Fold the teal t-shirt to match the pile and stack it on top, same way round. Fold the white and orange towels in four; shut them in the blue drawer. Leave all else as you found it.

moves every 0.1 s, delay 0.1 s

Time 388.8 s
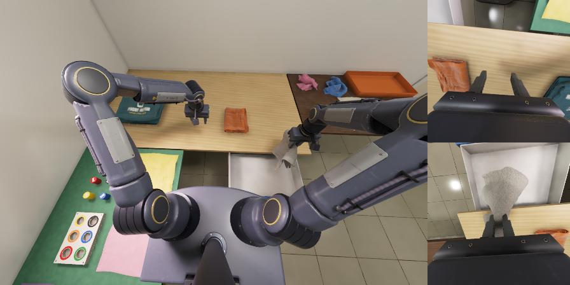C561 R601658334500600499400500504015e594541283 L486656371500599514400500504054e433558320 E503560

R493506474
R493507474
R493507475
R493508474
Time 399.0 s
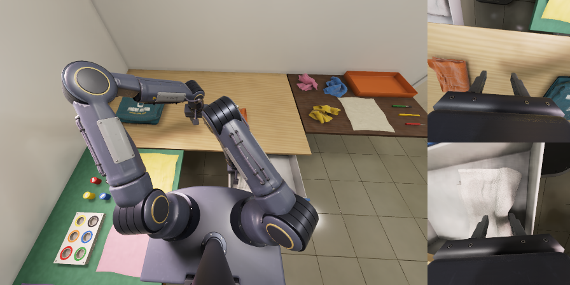C561 R546712318526597498404526504046e512580318 L486656371501599514400500504054e434558320 E503560

R498479499500500502500
R499479500500500504500
R499479500501500504500
R499478499501500504503
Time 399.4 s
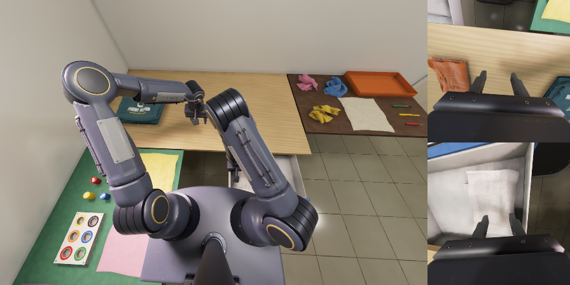C561 R544704318523597498403523504046e516570315 L486656371501599514400500504054e434558320 E503560

R499477499500500504500
R500477499500500504500
R503477500500500504500
R506476501500500504500
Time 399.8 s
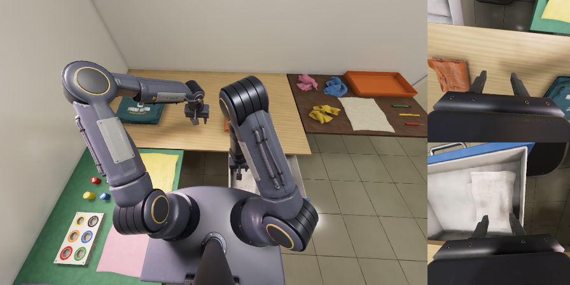C561 R544695318518598499402518504049e524559312 L486656371501599514400500504054e434558320 E503560

R511477502500500503500e533476492
R515476504500500503504
R519476505500500503500
R523476506500500504500
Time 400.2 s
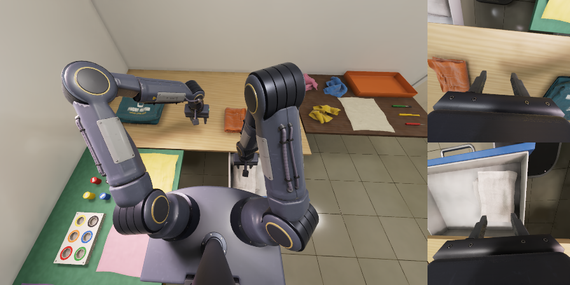C561 R548685319513599499401513504053e537549308 L486656371501599514400500504054e434558320 E503560

R526476507501500504500
R527477507501500503500
R518484504
hold
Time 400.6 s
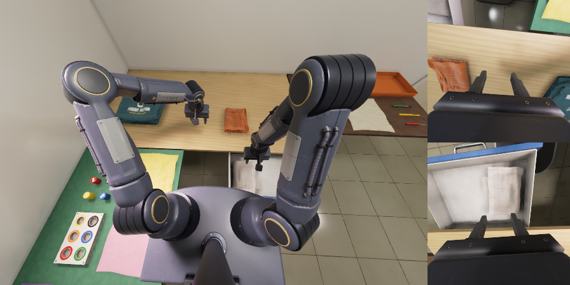C561 R558675322507600500400507504053e555541301 L486656371501599514400500504054e433558320 E503560

hold
hold
hold
hold
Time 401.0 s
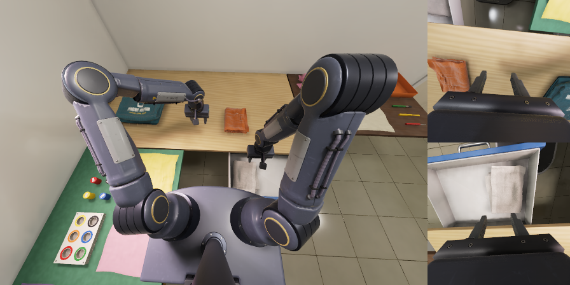C561 R559673323507600500400507504053e557540300 L486656371501599514400500504054e433558320 E503560

hold
R499500499
hold
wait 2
R498497513500500500503
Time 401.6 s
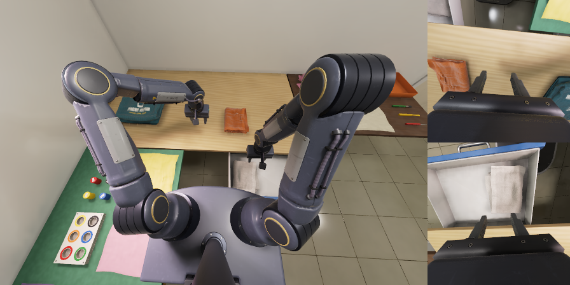C561 R559674323507600500400507504053e557540300 L486656371501599514400500504054e433558320 E503560

R495495527
R494495535
R493496535500500500505
R493497534
